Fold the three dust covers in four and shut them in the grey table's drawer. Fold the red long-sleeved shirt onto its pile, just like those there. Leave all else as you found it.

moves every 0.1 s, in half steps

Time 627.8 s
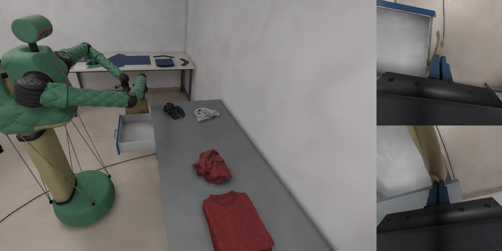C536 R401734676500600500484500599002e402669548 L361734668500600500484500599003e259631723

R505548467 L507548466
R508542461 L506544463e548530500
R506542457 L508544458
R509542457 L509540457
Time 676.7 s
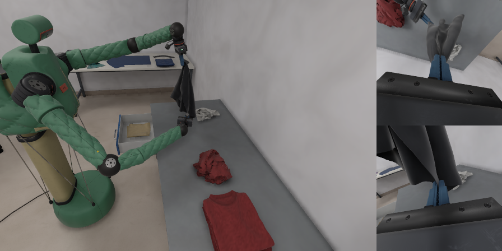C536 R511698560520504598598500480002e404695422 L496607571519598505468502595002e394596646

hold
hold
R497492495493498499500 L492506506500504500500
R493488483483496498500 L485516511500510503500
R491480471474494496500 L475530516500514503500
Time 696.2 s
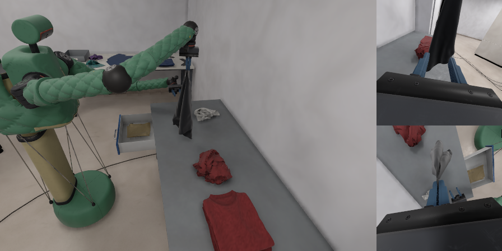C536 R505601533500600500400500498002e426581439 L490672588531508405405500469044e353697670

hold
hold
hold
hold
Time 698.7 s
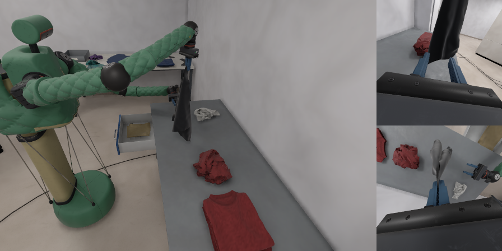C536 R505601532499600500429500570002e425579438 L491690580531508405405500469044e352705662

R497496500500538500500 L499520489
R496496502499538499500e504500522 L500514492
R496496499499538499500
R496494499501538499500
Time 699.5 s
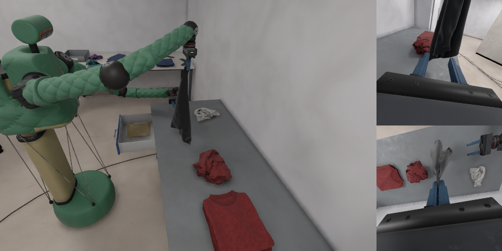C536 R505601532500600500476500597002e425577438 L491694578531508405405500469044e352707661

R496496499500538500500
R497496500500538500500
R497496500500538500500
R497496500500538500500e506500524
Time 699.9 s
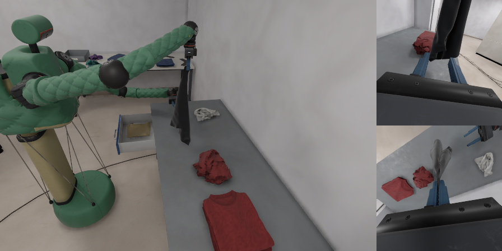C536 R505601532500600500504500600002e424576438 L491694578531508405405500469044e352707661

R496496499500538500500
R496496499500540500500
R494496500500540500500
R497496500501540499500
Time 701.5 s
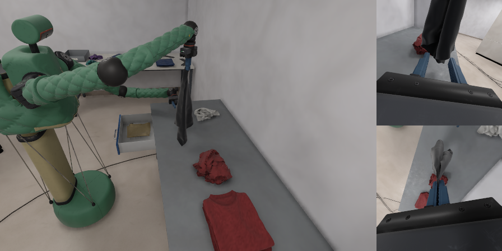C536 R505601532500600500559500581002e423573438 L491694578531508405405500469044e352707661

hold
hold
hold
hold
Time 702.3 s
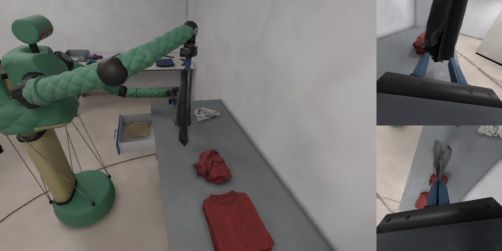C536 R505601532500600500559500581002e423573438 L491694578531508405405500469044e352707661

hold
hold
hold
hold
hold
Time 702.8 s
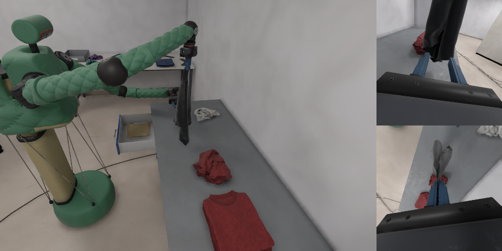C536 R505601532500600500559500581002e423573438 L491694578531508405405500469044e352707661

L508498497499506499500
L521498492499514499506
R499498499 L539500486500522500500
L552500484501528501510
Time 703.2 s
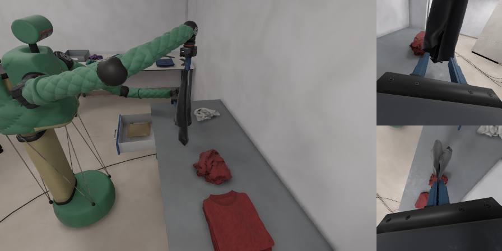C536 R505601533500600500559500581002e423573438 L496694577523508403403500477051e359704655

L554500481500532500500
L553498483500534500504
L549498482501532499500
L542496484503528500504
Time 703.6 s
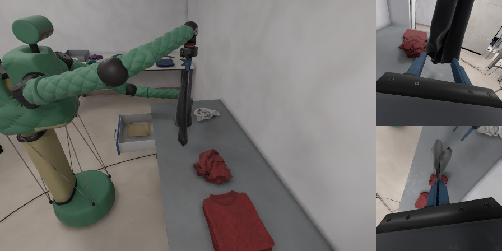C536 R506601532500600500558500581002e423573438 L507695573500507400400500500058e380690639

L529498483503524500500
L515496484501518499500
L508498483501514499500
L499496483500514500500
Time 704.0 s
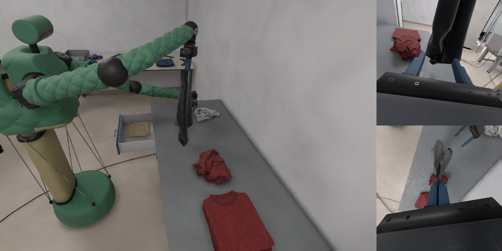C536 R505601532500600500558500581002e423573438 L513696570485508401401500515062e393676625

L494492468500510500500
L489498452
L487502437
L485500433
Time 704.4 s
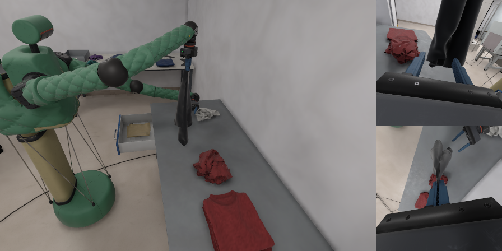C536 R505601532500600500559500581002e423573438 L514696561481508402402500519062e397672616

L482500436
L482500451
L487498470
hold
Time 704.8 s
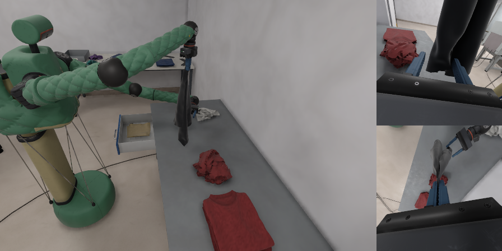C536 R505601532500600500559500581002e423573438 L512697550481508402402500519062e395678614

hold
L493494502
L492494500500500500487
hold
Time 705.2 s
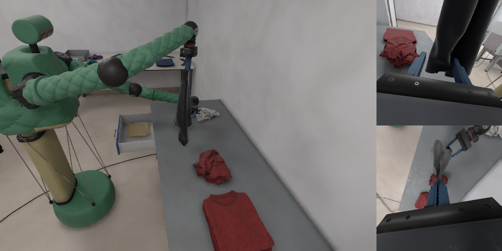C536 R505601532500600500558500581002e423573438 L512697550481508402402500519050e395677614

L493494502
hold
hold
L492496500500500500488
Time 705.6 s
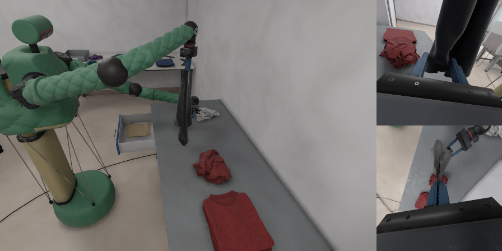C536 R505601532500600500559500581002e423573438 L512697550481508402402500519040e395677614

hold
hold
L493494502
hold
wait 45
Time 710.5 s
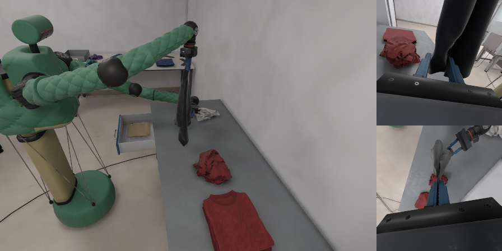C536 R505601532500600500558500581002e423573438 L512697550481508402402500519037e395677613

L493494502500500500490
L493494502500500500490
L492494500501500499495
hold
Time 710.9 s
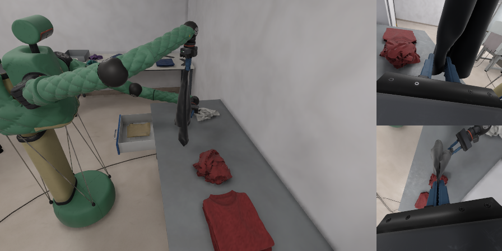C536 R505601532500600500558500581002e423573438 L512697550481508402402500519025e395677613

hold
L493496502500500500490
L493496502500500500490
L492494500500498500497
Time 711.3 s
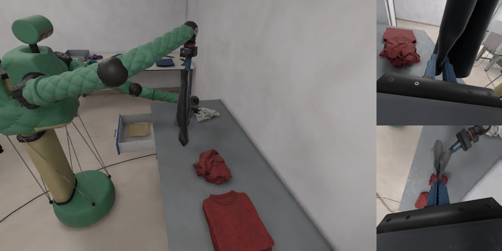C536 R505601532500600500558500581002e423573438 L512697550481508402402500519015e396677613

hold
hold
hold
L494496500499500499488
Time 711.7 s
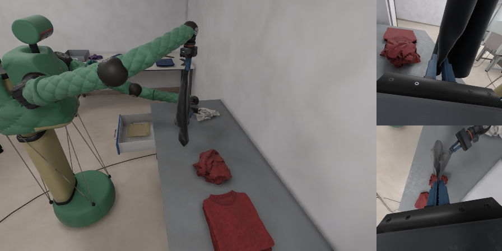C536 R505601532500600500558500581002e423573438 L512697550481508402402500519004e395678614

hold
hold
L493494502500500500500
hold
hold
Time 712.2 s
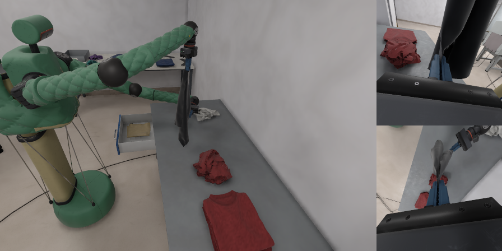C536 R505601532500600500559500581002e423573438 L512697550481508402402500519002e395677614

hold
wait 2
L492496503
hold
hold
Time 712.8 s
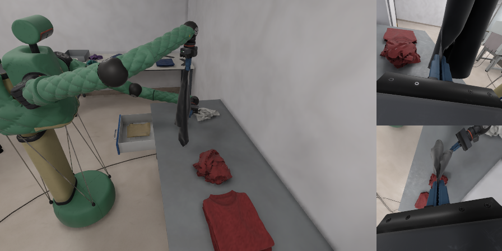C536 R505601532500600500558500581002e423573438 L512697550481508402402500519002e395678614

hold
hold
R494496495500504500500 L488490513507498501500
R492498485500508500500 L482484527514498499500
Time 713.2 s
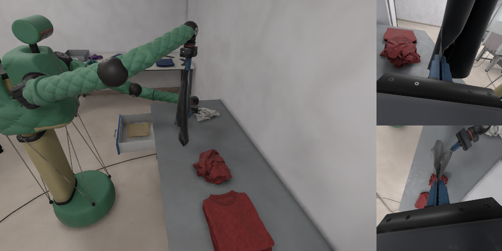C536 R505601532500600500559500581002e423573438 L512697550481508402402500519002e394678615

R491498474500512500500 L476476545521494500500
R488498468500514500500e501508493 L470472551528494501500e485486565
R489500464500514500500e499508489 L465468557531492501500e483482576
R489500464500516500500 L465464557533492500500e487474572
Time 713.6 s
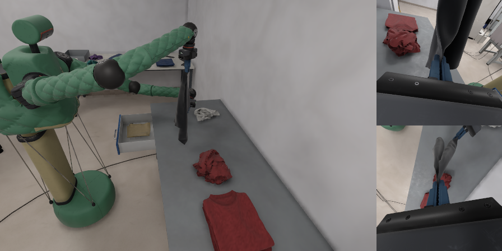C536 R504602525500600500566500575002e421573431 L507692560486528405401496514002e388680634

R491504465500516500500 L463464556531494501500e488468564
R491508465500516500500 L466462556531494501500e492464557
R490512467500516500500 L465458554534494501500e490458556
R490512469500516500500 L465456552533494500500e493456550
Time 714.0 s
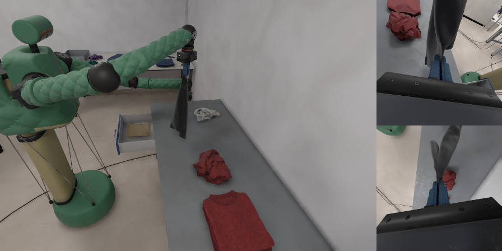C536 R503604518500600500574500567002e419574424 L500685571490549413401494508002e383675651

R490514472500514500500 L466454550531492501500
R489516474500514500500 L466452550531492501500
R487518475500516500500 L466450547531494501500
R489520477500516500500 L466446544533494500500
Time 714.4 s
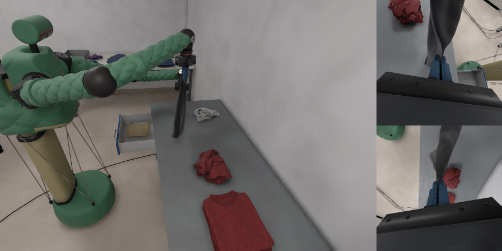C536 R501608512500600500581500558002e417577418 L493676581494567426400492501002e379665663

R489522479500516500500 L466448542531494501500
R489524479500516500500 L467444540533494502500
R488524484500516500500 L468442539533494502500
R488526487500516500500 L467442534533492500500
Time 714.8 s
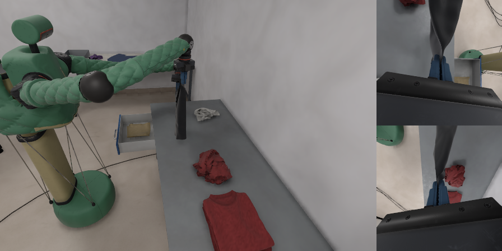C536 R499614507500600500587500549002e416579413 L487665589497582443400492494002e377653671

R487528488500516500500e506514503 L467440534533492500500e502434515
R487530491500516500500e506514503 L466438532531494501500
R485530492500516500500e507514504 L468434530533494502500
R486532495500516500500 L469436526534492501500
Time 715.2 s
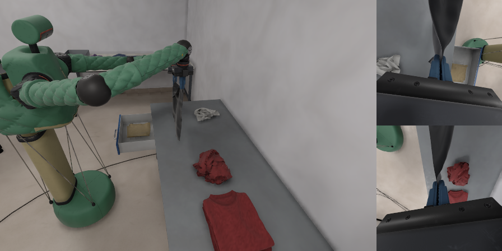C536 R498619505500600500592500540002e414581409 L482655595499592460401494488002e376640676

R486532498500516500500 L469434523534492501500
R487532499500514500500 L470434522533494500500
R485534502500514500500 L470432519533494500500e510412495
R483530504500516500500 L471434517531494501500e503388497
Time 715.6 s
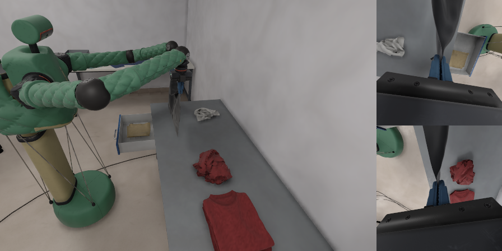C536 R495628505500600500596500529002e414584406 L475641599501599486402498482002e377625678

R485524505500514500500e511514512 L474444514526494501500e503394494
R489518503500510500500 L479458511520494502500e501418490
R495504503 L489476506e505454488
Le508488488
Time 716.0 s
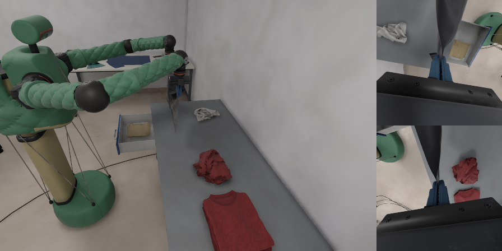C536 R493632505500600500598500522002e414585406 L472632601500600500402500478002e375606678

L497498503500500500500
hold
R496496502
hold
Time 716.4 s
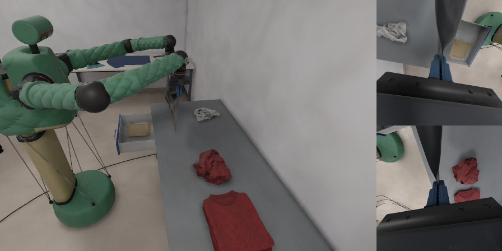C536 R494633505500600500597500522002e414585406 L472633602500600500402500478002e375606678

R493494502
L494496500
R495496503
L496498502
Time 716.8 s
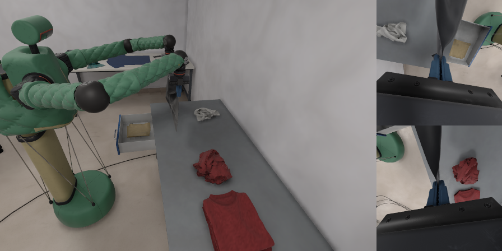C536 R493632505500600500597500522002e414585405 L471632601500600500402500478002e375606678

hold
hold
hold
hold
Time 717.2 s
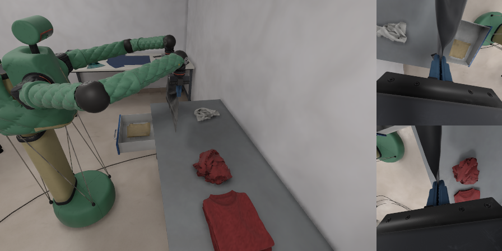C536 R493632505500600500597500522002e414585405 L472633601500600500402500478002e375606678

hold
hold
hold
hold
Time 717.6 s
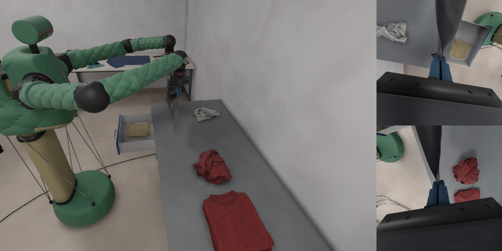C536 R493632505500600500597500522002e414585405 L471632601500600500402500478002e375606678

hold
hold
hold
hold
R486506498 L484506497e503496497
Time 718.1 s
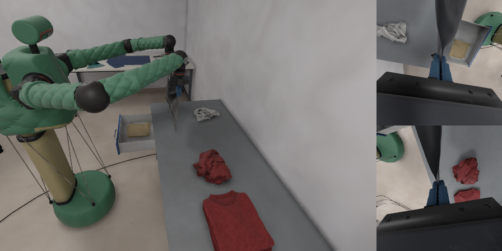C536 R493632505500600500597500522002e414585405 L472632601500600500402500478002e375606678

R471516493 L470518492e496490504
R454528488 L450532487e488500513
R444538485 L437544484e487522518
R438544482 L434550481e485530519
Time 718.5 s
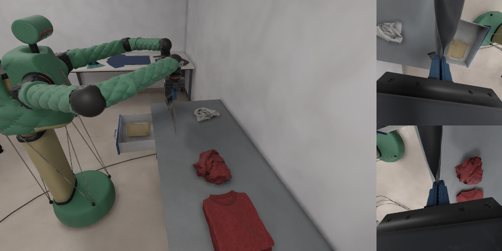C536 R486638503500600500597500522002e411588399 L463639598500600500402500478002e370605683

R441544482 L437550481499500499500
R445548483501500499500 L447552485500500494500
R452548484501500493500 L461554487502500491500
R478542491502500489500 L498548496504500487500
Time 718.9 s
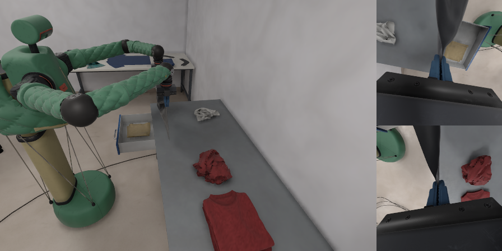C536 R476647500501600500597499522002e406592391 L453649595503600500403503478002e366610688

R507542498504500487500 L534546504503500484500
R537540506505502486500e516520515 L562540512503500481500
R557538511505502483500e523516526 L572542516503500481500e523540480
R567536515503500481500e527514532 L573542517505500480500
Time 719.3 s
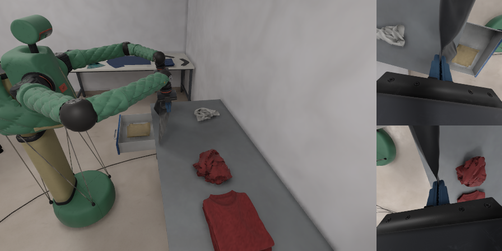C536 R479656499511599503597489522002e407596390 L461658596514599503403514478002e368616686

R566536516503500481500 L570544517505500480500
R560534516505500483500 L563544513505500483500
R557538514503500484500 L559550512503500484500
R556544512502500486500 L556556512502500486500
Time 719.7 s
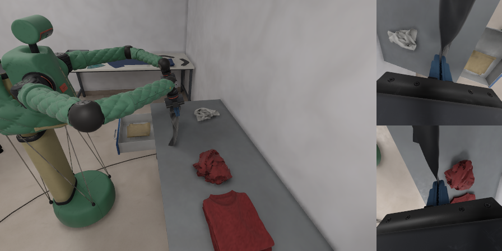C536 R495666502523597505595476521002e411600394 L477670599526596506406527479002e371622683

R553546513504500487500e529526537 L555558514502500489500
R552550514502500489500 L555560514502500489500
R550552513502500489500 L556560512504500487500e522538472
R547554513502500489500 L555558514504500487500e524534470
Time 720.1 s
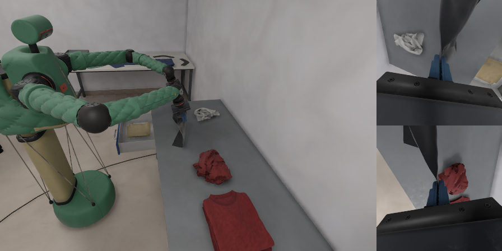C536 R506677504530595506593469521002e415604399 L489683601533594508408534479002e374629680

R547552513502500489500 L552558514502500489500e525532469
R546552512502500489500 L552558514502500489500
R549550511502500489500 L553558513502500486500
R549552514502498489500e530536548 L553560513502500486500
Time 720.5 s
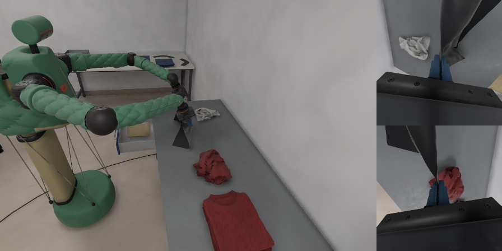C536 R517688506537593508590462520002e418611404 L501695603541591509411542480002e378635676

R549554514502500489500e530536551 L553562513502500489500
R547552513502500489500e528540549 L553558513502500489500
R547554510504500490500e525544547 L553558513504500487500
R549552511504500487500 L554558511504500487500
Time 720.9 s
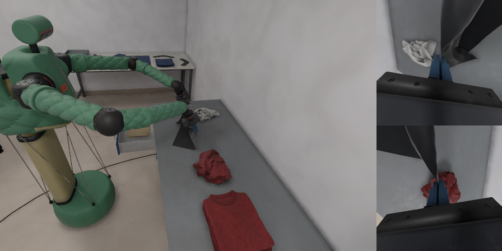C536 R527700509543590510587456520002e422616410 L513708606548587511415549481002e381641670

R547554513504500487500 L553562513502500489500
R547552513502500489500 L547560510502500489500e525544448
R547552513502500489500 L540566509502500489500e523544448
R547552513502500489500 L531568504e522546445
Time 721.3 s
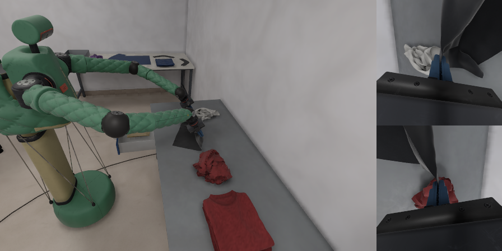C536 R538712511550586511584449519002e426624417 L523722607554583512419555482002e385649663

R546554512502500489500 L521576503e522552442
R540556512 L514576499e519554442
R532558510501500496500 L508576497e517554442
R520550507 L504564496e515546447
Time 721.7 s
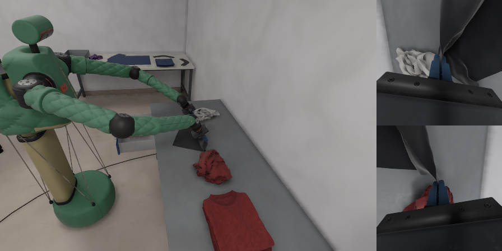C536 R547724513554583512581445518002e428632426 L527738607555583512419556482002e387657656

R510538504500500497500 L503544497e513536453
R503516503 L500522500e513524461
R497502500
hold
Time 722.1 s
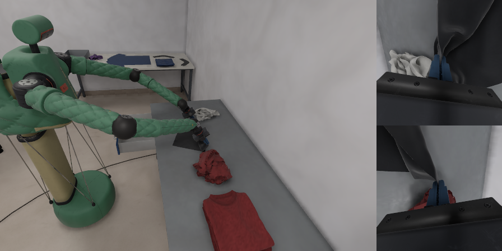C536 R549730513555583512581444518002e429635428 L528745607555583512419556482002e387660653

R496496502
hold
hold
R499498501 L499498501
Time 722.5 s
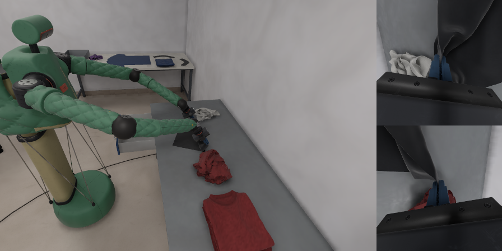C536 R549730513555583512581444518002e429635428 L528745607555583512419556482002e387660653

R500498503 L499498501
L499496501
hold
R496494502
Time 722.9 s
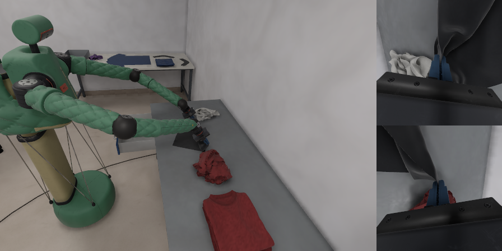C536 R549730514555583512581444518002e429636429 L528745607555583512419556482002e388660652

hold
L496498502500500500513
hold
hold
hold
